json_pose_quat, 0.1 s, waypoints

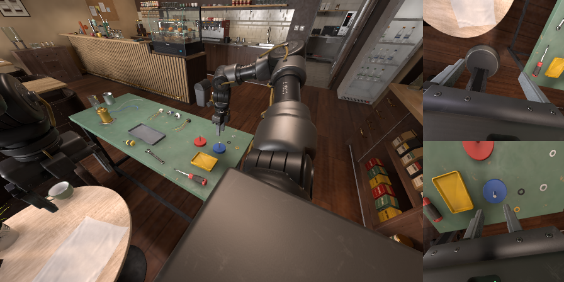R 370 -625 148, 0 1 -100, 0 -100 -1, 40. L 452 -69 322, 0 0 -100, 0 -100 0, 110. Camera 93 -73 623, 39 -64 -66, -86 -52 0
{"right": {"position": [0.370, -0.625, 0.148], "rotation": [0.005, -1.000, 0.000, 0.002], "gripper": 0.040}, "left": {"position": [0.452, -0.069, 0.322], "rotation": [0.000, -1.000, 0.000, 0.000], "gripper": 0.110}}

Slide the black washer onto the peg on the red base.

{"right": {"position": [0.356, -0.686, 0.109], "rotation": [0.000, -1.000, 0.000, 0.000]}, "left": {"position": [0.452, -0.068, 0.322]}}
